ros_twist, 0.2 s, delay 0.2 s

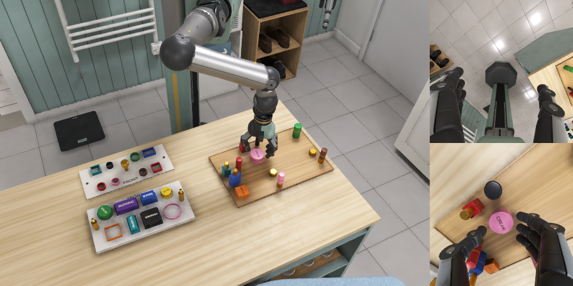R 323 -507 65, -1 0 -100, 99 13 -1, 53, tips 0 -36 145, 23 35 147, 0 35 147, -23 34 147. L 484 29 315, 0 0 -100, 0 -100 0, 126, tips 0 76 145, 23 -74 147, 0 -74 147, -23 -74 147. Base. Camera 378 -1433 1122, -15 65 -75, 97 23 0

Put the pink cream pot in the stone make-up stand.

right_twist: {linear: {x: -0.001, y: 0.005, z: -0.040}, angular: {x: 0.01, y: -0.04, z: 0.04}}
right_gripper: {position: 0.057}
right_thumb: {thumb_x: 0.000, thumb_y: -0.011, thumb_z: 0.000}
right_index: {index_x: 0.000, index_y: 0.008, index_z: 0.000}
right_middle: {middle_x: 0.000, middle_y: 0.015, middle_z: 0.000}
right_ring: {ring_x: 0.000, ring_y: 0.013, ring_z: 0.000}
left_twist: {linear: {x: 0.000, y: 0.000, z: 0.000}, angular: {x: 0.00, y: 0.00, z: 0.00}}
left_gripper: {position: 0.126}
left_thumb: {thumb_x: 0.000, thumb_y: 0.000, thumb_z: 0.000}
left_index: {index_x: 0.000, index_y: 0.000, index_z: 0.000}
left_middle: {middle_x: 0.000, middle_y: 0.000, middle_z: 0.000}
left_ring: {ring_x: 0.000, ring_y: 0.000, ring_z: 0.000}
cmd_vel: {linear: {x: 0.000, y: 0.000}, angular: {z: 0.00}}
